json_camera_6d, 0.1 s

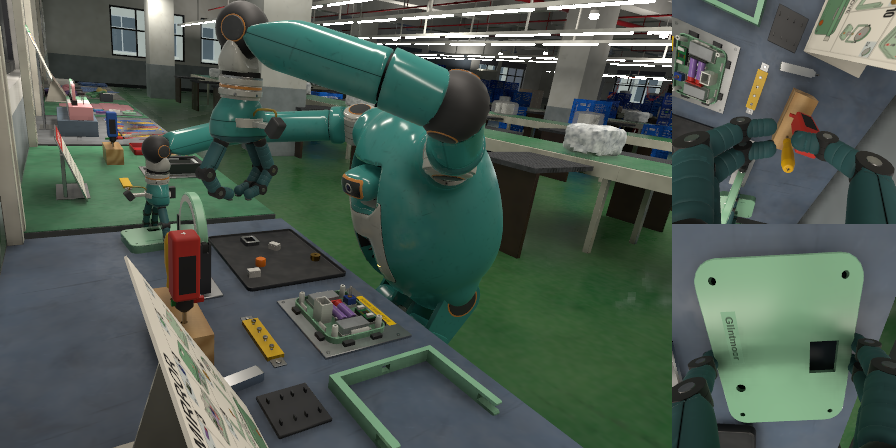R -484 29 1247, -10 94 32, -61 -31 73, 126, tips 0 -73 146, 12 70 147, -12 70 147. L -149 -37 684, -11 94 31, -64 17 -75, 13, tips 0 15 129, 12 -14 131, -12 -14 131. Base. Camera 483, 9 -94 -31
{"right": {"position": [-0.484, 0.029, 1.247], "rotation": [-0.783, 0.119, -0.611, -0.614, -0.312, 0.725], "gripper": 0.126, "thumb": [0.000, -0.073, 0.146], "index": [0.012, 0.070, 0.147], "middle": [-0.012, 0.070, 0.147]}, "left": {"position": [-0.149, -0.037, 0.684], "rotation": [0.764, 0.278, -0.582, -0.636, 0.173, -0.752], "gripper": 0.013, "thumb": [0.000, 0.015, 0.129], "index": [0.012, -0.014, 0.131], "middle": [-0.012, -0.014, 0.131]}, "base": [0.000, 0.000, 0.000]}

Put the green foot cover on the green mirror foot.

{"right": {"position": [-0.483, 0.024, 1.245], "rotation": [-0.783, 0.119, -0.611, -0.613, -0.315, 0.724], "gripper": 0.112, "thumb": [0.000, -0.056, 0.151], "index": [0.012, 0.058, 0.150], "middle": [-0.012, 0.056, 0.150]}, "left": {"position": [-0.149, -0.037, 0.684], "rotation": [0.764, 0.278, -0.582, -0.636, 0.173, -0.752], "gripper": 0.012, "thumb": [0.000, 0.015, 0.129], "index": [0.012, -0.015, 0.131], "middle": [-0.012, -0.014, 0.131]}, "base": [0.000, 0.000, 0.000]}
